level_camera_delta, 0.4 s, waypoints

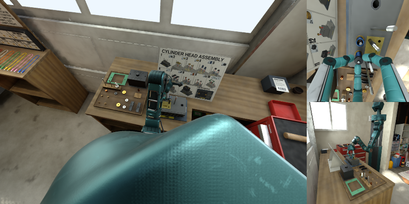R 58 617 388, 0 100 1, -56 1 -83, 23, tips 0 -19 151, 19 11 152, -16 9 151. Base. Head -39 61. Camera 1590, 0 88 48, 100 0 0

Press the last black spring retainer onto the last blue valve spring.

R499481499499500500504t500498501i500500500m497501501 B500500500
